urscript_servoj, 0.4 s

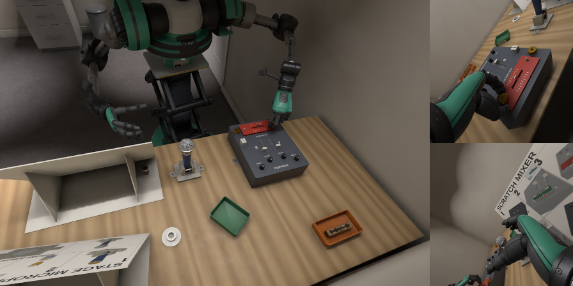R joints -37 26 32 128 142 -32 -3, 393 -299 213, 45 88 16, 89 -46 1, 96, tips 15 -12 123, 21 106 124, 4 106 125, -13 107 122, -28 104 102. L joints 71 68 -72 110 78 -49 0, 515 209 100, 0 0 -100, -75 66 0, 32, tips 15 -23 124, 24 -70 125, 7 -71 125, -10 -41 66, -22 -39 59. Torso joints 219. Base. Camera 978 -385 744, -54 37 -76, 48 87 8
servoj([-0.6439, 0.4572, 0.5634, 2.2259, 2.4709, -0.5609, -0.0603]) # right
rq_move(0) # right
set_thumb([0.015, -0.012, 0.123]) # right
set_index([0.021, 0.106, 0.124]) # right
set_middle([0.004, 0.106, 0.125]) # right
set_ring([-0.013, 0.107, 0.122]) # right
set_little([-0.028, 0.104, 0.102]) # right
servoj([1.2475, 1.1844, -1.2509, 1.9197, 1.3625, -0.8634, -0.0068]) # left
rq_move(170) # left
set_thumb([0.015, -0.023, 0.124]) # left
set_index([0.024, -0.070, 0.125]) # left
set_middle([0.007, -0.071, 0.125]) # left
set_ring([-0.010, -0.041, 0.066]) # left
set_little([-0.022, -0.039, 0.059]) # left
set_torso([0.219])
set_base([0.000, 0.000, 0.0000])

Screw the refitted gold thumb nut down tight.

servoj([-0.6424, 0.4577, 0.5613, 2.2227, 2.4704, -0.5610, -0.0611]) # right
servoj([1.0285, 1.0432, -1.0447, 2.0889, 0.6645, -1.3258, 1.0957]) # left
set_ring([-0.010, -0.040, 0.066]) # left
set_base([0.000, 0.000, 0.0003])
